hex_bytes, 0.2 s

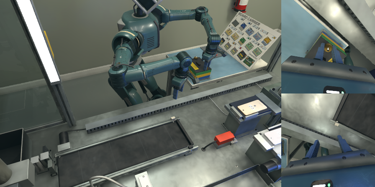R 191 735 768, -1 100 0, -55 -1 -84, 60. L 438 823 1107, 0 100 0, -69 0 -72, 24. Base. Camera 894, -1 69 72, 100 1 0

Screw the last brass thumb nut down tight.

8008008008008008007447FF7FF8037F980ABC3AFB800800800
